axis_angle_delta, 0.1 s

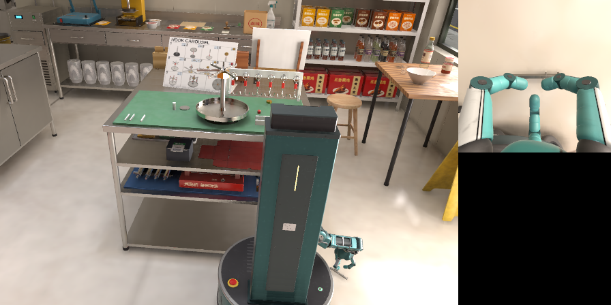R 257 -387 48, 0 1 -100, -96 -28 0, 26, tips 0 -22 137, 18 11 137, -18 11 136. Base. Camera -1226 191 1558, 87 3 -49, 6 -100 4

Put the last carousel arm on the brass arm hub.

position: 0.0 0.0 -0.9; gripper: 2.6; thumb: 0.0 0.0 0.0; index: 0.0 0.0 0.0; middle: 0.0 0.0 0.0
base: 0.0 0.0 0.0
